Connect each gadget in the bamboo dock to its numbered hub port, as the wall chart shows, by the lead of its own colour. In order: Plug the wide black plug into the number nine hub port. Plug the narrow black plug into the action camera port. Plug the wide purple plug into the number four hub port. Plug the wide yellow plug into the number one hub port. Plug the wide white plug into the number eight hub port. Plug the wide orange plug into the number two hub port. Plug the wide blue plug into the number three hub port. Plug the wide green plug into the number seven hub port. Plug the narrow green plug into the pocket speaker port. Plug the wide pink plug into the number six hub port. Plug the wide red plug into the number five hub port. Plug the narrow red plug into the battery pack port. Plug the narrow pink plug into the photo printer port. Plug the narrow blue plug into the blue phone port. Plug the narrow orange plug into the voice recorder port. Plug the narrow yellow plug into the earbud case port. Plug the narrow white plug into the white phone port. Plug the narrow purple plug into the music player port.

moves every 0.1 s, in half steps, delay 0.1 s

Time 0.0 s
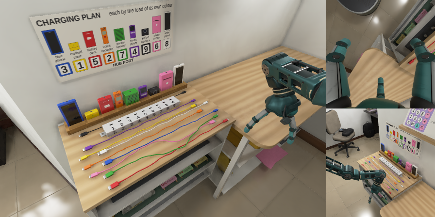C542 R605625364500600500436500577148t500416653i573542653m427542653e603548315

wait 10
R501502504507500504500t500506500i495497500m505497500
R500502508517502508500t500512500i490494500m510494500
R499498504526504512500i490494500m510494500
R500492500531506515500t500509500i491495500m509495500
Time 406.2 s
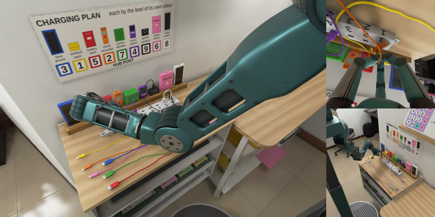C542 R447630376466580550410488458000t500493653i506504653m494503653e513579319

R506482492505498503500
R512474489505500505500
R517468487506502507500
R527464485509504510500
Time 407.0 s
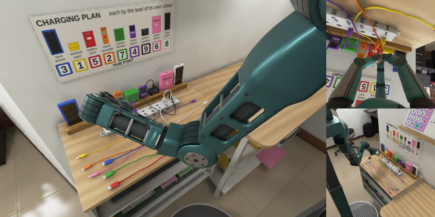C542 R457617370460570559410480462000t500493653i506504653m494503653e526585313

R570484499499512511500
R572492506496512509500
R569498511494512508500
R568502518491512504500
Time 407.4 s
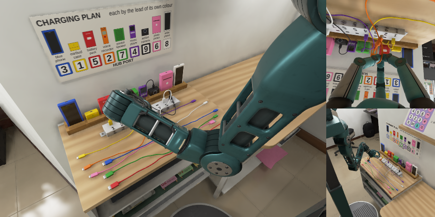C542 R475614370459568561409471472000t500493653i506503653m494503653e541589309

R567506520490510502500
R564508525490508501500
R558508526490508501500
R550508524492508500500
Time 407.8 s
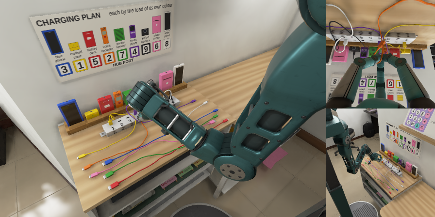C542 R487615375462571559408468479000t500493653i506503653m494503653e547590308

R541508523494506500500
R532506521494504500500
R525504516496504499500
R517502510498504499500
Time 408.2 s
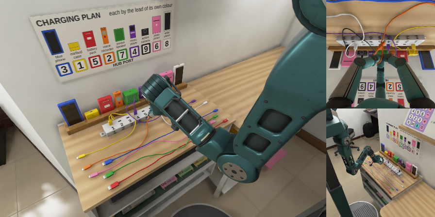C542 R496617379464575556407467484000t500493653i506503653m494503653e550590307

R510502506
hold
hold
R500500500
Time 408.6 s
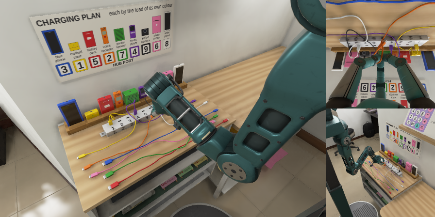C542 R498617381465575556407467486000t500493653i506503653m494503653e550590307

hold
hold
hold
hold
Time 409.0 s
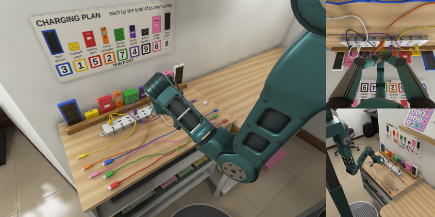C542 R498617381465575556407467486000t500493653i506503653m494503653e550590307

R509502502498500499500
R517504504496498499500
R528504505494496500500
R537506507493494498500
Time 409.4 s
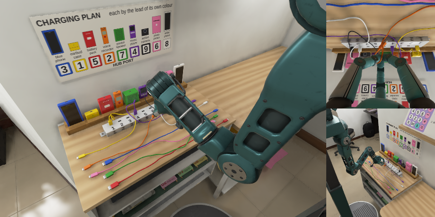C542 R500618381465577554407467486000t500493653i506503653m494503653e551590307

R546508511491494498500
R553508513489494497500
R555508513489494497500
R552510511489494497500
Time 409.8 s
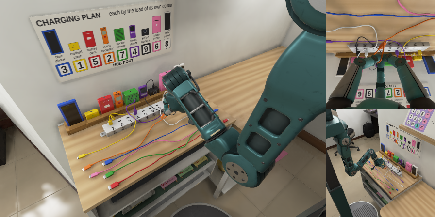C542 R511620383464581546407468483000t500493653i506503653m494503653e553590305

R544508511491494496500
R535506510493494498500
R526504506496496499500
R519504503496498499500
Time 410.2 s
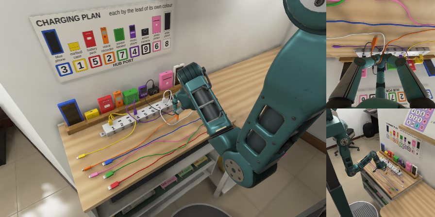C542 R520622385463584539407468481000t500493653i506503653m494503653e553590304

R509502502498500499500
R502500501
hold
hold
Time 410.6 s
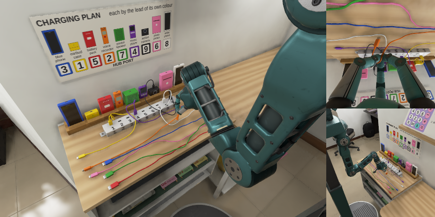C542 R521622385463585538407468481000t500493653i506503653m494503653e553590305

hold
hold
hold
R491498496
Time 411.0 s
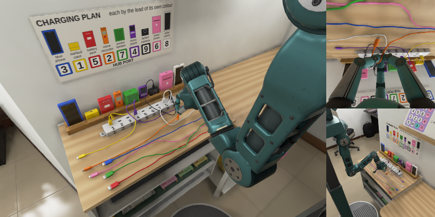C542 R521622385463585538407468481000t500493653i506503653m494503653e553590305

R482496494
R471496493
R461496491
R448496491
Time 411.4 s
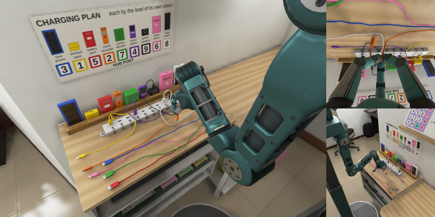C542 R517621384464585538407468481000t500493653i506503653m494503653e553590305

R440496491
R434498492
R431500495
R431504497
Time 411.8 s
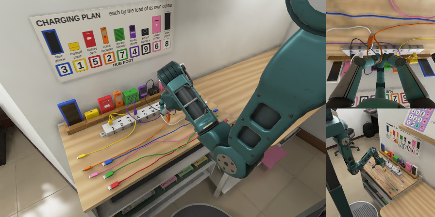C542 R501621382464585538407469481000t500493653i506503653m494503653e547590311

R438510499
R451516500
R463520501
R482520501
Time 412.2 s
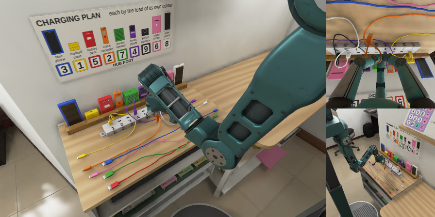C542 R491623382464585538407469482000t500493653i506503653m494503653e543589315

R498520499
R510518499
R518518499
R522518498t500512493
